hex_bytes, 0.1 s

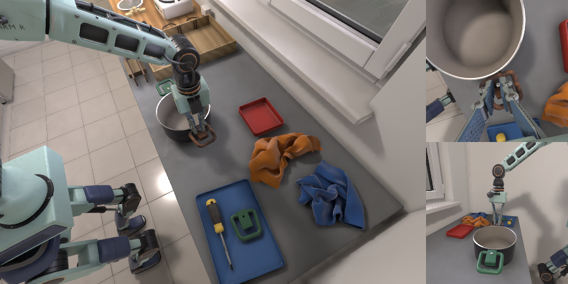R -93 565 410, 0 100 0, 93 0 36, 13. Base. Camera 680, -6 85 52, 100 7 0

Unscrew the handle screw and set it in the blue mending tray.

7FF7FE8057FB7F8AA0E6F800800800
